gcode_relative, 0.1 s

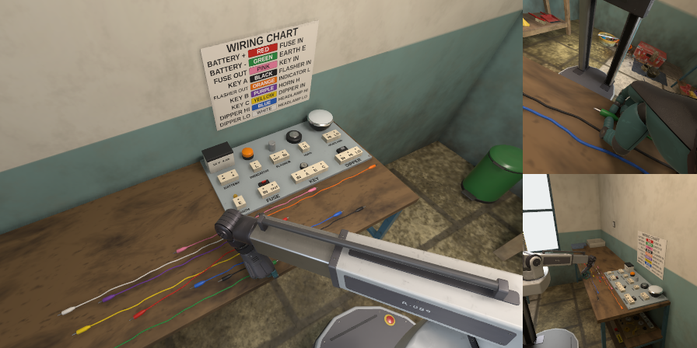R 456 320 -6, 12 -31 -94, -99 -10 -9, 0, tips 18 37 103, 19 58 102, 7 33 79, -8 29 71, -16 31 62. Base. Camera 158 450 841, 61 -23 -76, -39 -92 -3

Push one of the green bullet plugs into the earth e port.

G91 G1 X0.4 Y0.5 Z5.0
M100 (thumb) 0.8 2.1 -1.5
M100 (index) 0.7 -2.0 -1.5
M100 (middle) 0.0 -0.2 -1.1
M100 (ring) 0.0 -0.3 -1.0
